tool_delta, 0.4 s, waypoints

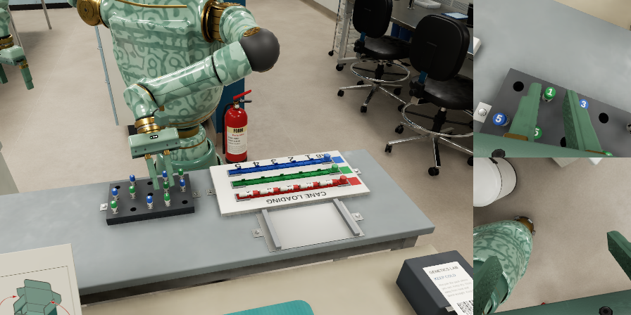R -734 492 1138, 0 100 0, -92 0 40, 110. L -169 533 655, 24 75 -62, -93 0 -36, 24. Base. Camera 1457, 0 57 82, 100 0 0

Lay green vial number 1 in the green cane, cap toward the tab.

R500500500 L480499524501499500500 B500500500
